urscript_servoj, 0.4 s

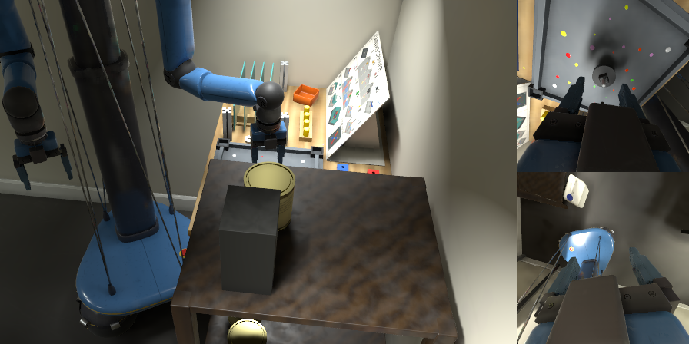R joints 0 -39 142 0 -95 0, 232 -215 163, 14 0 -99, 0 -100 0, 94. L joints 31 -9 114 0 -105 -46, 337 369 116, 0 1 -100, -26 -97 -1, 65. Torso joints 792. Base. Camera 1264 -96 1043, -66 31 -69, 41 91 2
servoj([-0.0044, -0.6743, 2.4697, -0.0015, -1.6510, 0.0011]) # right
rq_move(0) # right
servoj([0.5343, -0.1495, 1.9832, -0.0068, -1.8298, -0.7943]) # left
rq_move(80) # left
set_torso([0.792])
set_base([0.000, 0.000, 0.0000])

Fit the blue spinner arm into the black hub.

servoj([-0.0072, -0.6733, 2.4695, -0.0021, -1.6521, 0.0037]) # right
servoj([0.6070, -0.0062, 1.8626, -0.0054, -1.8501, -0.9328]) # left
rq_move(115) # left
set_base([0.000, 0.000, -0.0001])
